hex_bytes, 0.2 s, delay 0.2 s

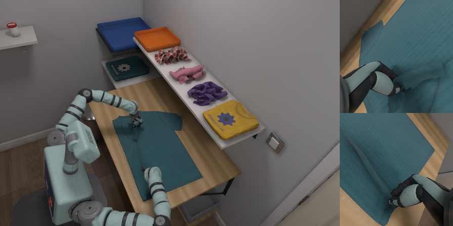R -19 1300 628, -45 87 -22, 78 50 38, 0, tips 13 31 106, 19 43 106, 2 42 106. L -155 1296 1093, -39 90 -18, -82 -43 -39, 0, tips 13 -32 104, 17 -44 105, 4 -44 104. Base. Camera 1330, 5 72 69, 100 -7 0

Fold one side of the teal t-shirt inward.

8017FD7F97158057FEF197D864E89981796B86C7E99148477F88067FA8BF7FC7FDEA77E198888E8116BF8627F871282E800800800
